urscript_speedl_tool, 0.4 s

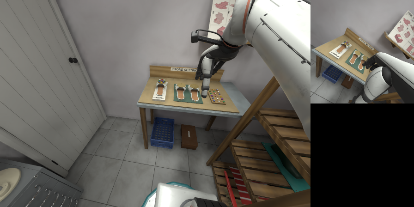R 219 243 438, 0 100 0, 18 0 98, 136, tips 21 -16 175, 30 148 177, 6 149 178, -18 150 173, -40 147 146. Base. Camera 1364, 0 64 77, 100 0 0

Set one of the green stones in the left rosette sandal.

speedl(in_tool([0.001, 0.003, 0.001, 0.00, 0.00, 0.00]), a=5)
rq_move(0)
set_thumb([0.000, 0.000, 0.000])
set_index([0.000, 0.000, 0.000])
set_middle([0.000, 0.000, 0.000])
set_ring([0.000, 0.000, 0.000])
set_little([0.000, 0.000, 0.000])
set_base([0.267, 0.062, 0.036])
